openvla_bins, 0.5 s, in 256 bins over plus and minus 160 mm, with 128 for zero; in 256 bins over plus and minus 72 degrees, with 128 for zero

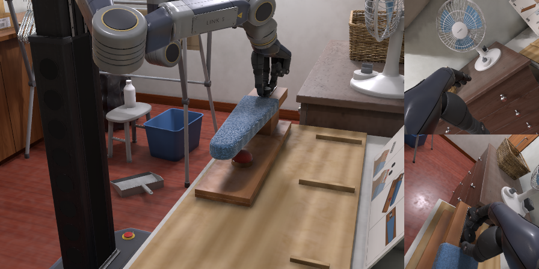R 149 -113 1117, 1 92 38, 48 -34 81, 30, tips 16 26 124, 24 70 125, 6 70 126, -10 40 63, -21 39 57. L 154 -360 1451, 33 91 26, -88 19 45, 96, tips 15 12 123, 21 -106 124, 4 -106 125, -13 -107 122, -28 -104 102. Base. Camera 477, -1 -92 -39

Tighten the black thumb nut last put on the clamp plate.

128 128 128 127 32 88 92 127 126 128 128 128 128 128 128 128 128 128 130 128 128 129 128 128 128 128 128 128 255 128 128 128 128 128 128 128 128 128 128 128 128 128 128 128 128 128 128
